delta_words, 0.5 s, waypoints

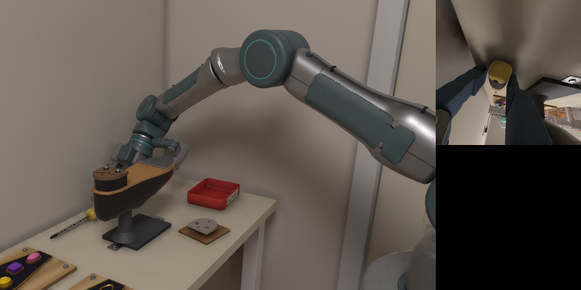R -221 419 883, -31 76 -57, 86 -4 -51, 41. Camera 438, 1 28 96, 100 -4 0

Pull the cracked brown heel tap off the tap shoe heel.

R right 2 up 2 near 2 tipaway 0
